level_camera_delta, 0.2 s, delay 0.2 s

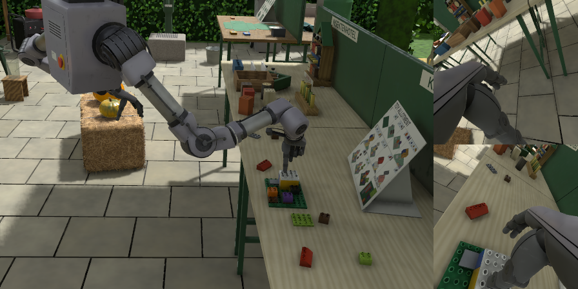R 280 735 1520, -2 100 -1, 24 1 97, 78, tips 15 0 124, 25 93 126, 5 94 125, -11 40 66, -27 38 59. L -375 793 2081, 0 100 0, -84 0 -54, 96, tips 15 12 123, 26 -105 124, 5 -106 125, -16 -106 122, -40 -102 103. Base. Camera 819, 2 40 91, 100 -4 0

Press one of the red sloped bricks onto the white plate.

R460500581501528498486t500509500i500497500m500495500r500501500l500500500 L499500501500500500500 B500500500
